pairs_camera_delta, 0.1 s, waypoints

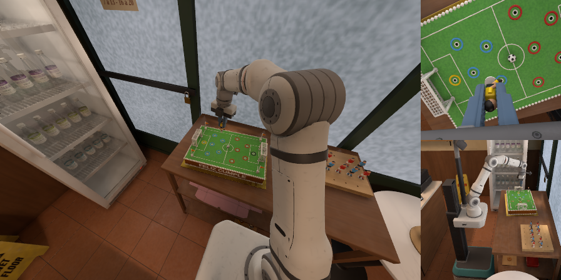R 60 -78 713, 0 69 72, 82 42 -40, 12. Base. Camera 679, 0 -69 -72

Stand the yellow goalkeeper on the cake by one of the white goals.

position x=-62 y=-3 z=+13 rotation rx=+0.0 ry=-6.1 rz=-6.0 grip=-3 | base forward=+0 left=+0 turn_left=+0.0
